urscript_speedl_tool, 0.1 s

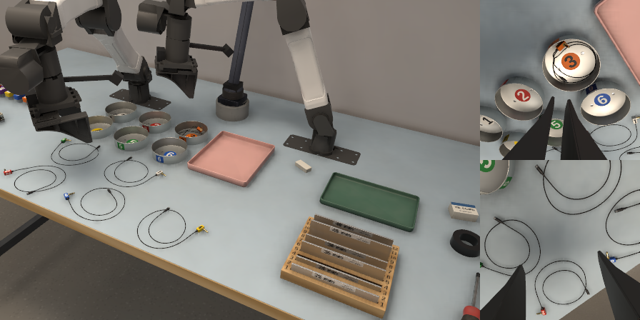R -327 463 788, 2 100 4, 49 2 -87, 75. L -110 452 979, -12 99 0, 23 3 -97, 13. Camera 1378, 2 56 83, 100 -4 0

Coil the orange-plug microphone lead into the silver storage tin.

speedl(in_tool([0.000, 0.000, 0.000, 0.00, 0.00, 0.00]), a=5) # right
rq_move(0) # right
speedl(in_tool([0.010, 0.014, -0.015, -0.07, 0.04, -0.01]), a=5) # left
rq_move(211) # left
